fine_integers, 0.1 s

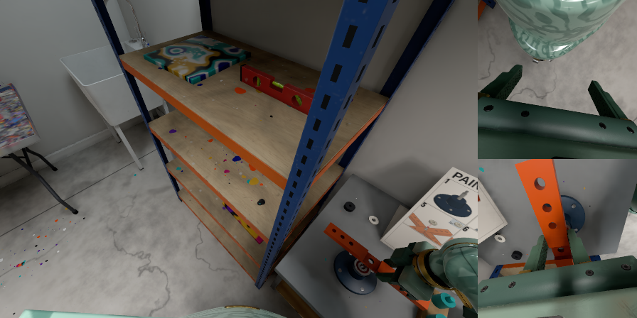R 252 -363 919, 19 8 -98, -73 68 -9, 34. L 43 249 544, -9 -24 -97, -95 33 1, 110. Base. Camera 110 4 1491, 66 3 -75, 5 -100 0
25219,-36321,91944,-11866,26790,-9,3398,4292,24938,54404,16957,-23736,2116,11000,0,0,0

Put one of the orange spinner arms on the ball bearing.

25129,-36332,90413,-11853,26786,1,2419,4300,24936,54401,16956,-23735,2118,11000,9,-3,2
